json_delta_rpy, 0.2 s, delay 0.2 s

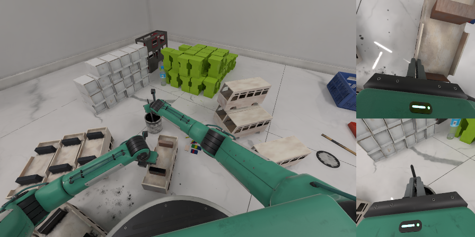R 886 31 201, 79 28 -54, 34 -94 0, 7. L 496 60 148, 19 -8 -98, -38 -93 0, 4. Head -11 45. Camera 133 -16 807, 69 -14 -71, -20 -98 0

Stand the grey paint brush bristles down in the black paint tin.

{"right": {"position": {"x": 1.3, "y": 0.5, "z": -6.6}, "grip": 0.00}, "left": {"grip": 0.00}}
